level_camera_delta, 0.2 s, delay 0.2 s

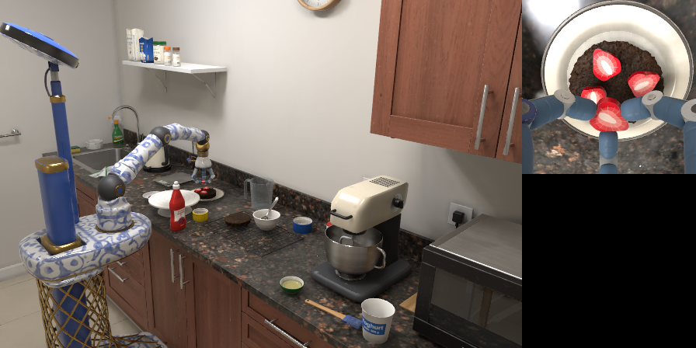R -300 788 2289, 0 100 -1, 82 1 58, 25, tips 0 -21 133, 17 10 133, -17 9 133. Base. Camera 871, 0 31 95, 100 -1 0

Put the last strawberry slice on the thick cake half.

R518513503500542500497t500501499i498499500m501499499 B500500500
